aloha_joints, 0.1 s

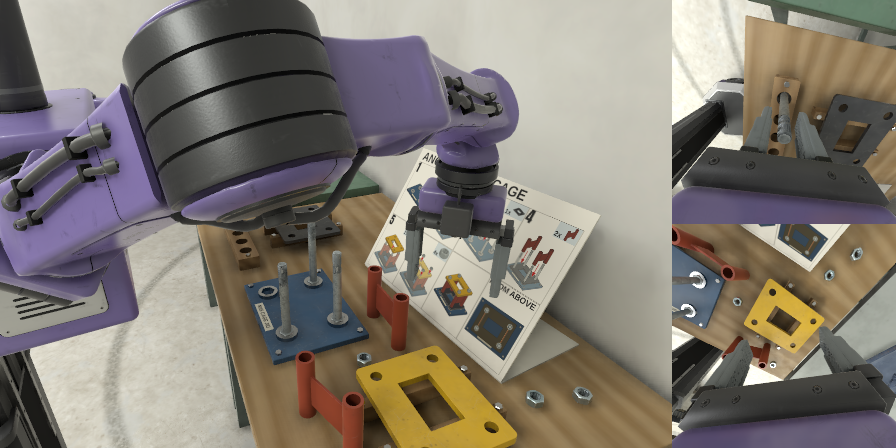R joints 143 53 37 101 90 93 -36, 500 -315 231, 0 0 -100, 64 -77 0, 94. L joints 128 95 48 123 -61 -107 -32, 386 396 121, 0 0 -100, 100 -10 0, 34. Torso joints 743. Base. Camera 145 -677 538, 41 80 -43, 89 -46 -1
[2.235, 1.653, 0.840, 2.153, -1.056, -1.868, -0.553, 0.37, 2.488, 0.918, 0.640, 1.770, 1.562, 1.632, -0.633, 1.00, 0.743, 0.000, 0.000, 0.000]

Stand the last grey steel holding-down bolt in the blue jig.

[2.234, 1.655, 0.838, 2.154, -1.062, -1.863, -0.555, 0.37, 2.488, 0.919, 0.639, 1.769, 1.562, 1.632, -0.633, 1.00, 0.743, 0.000, 0.000, 0.000]
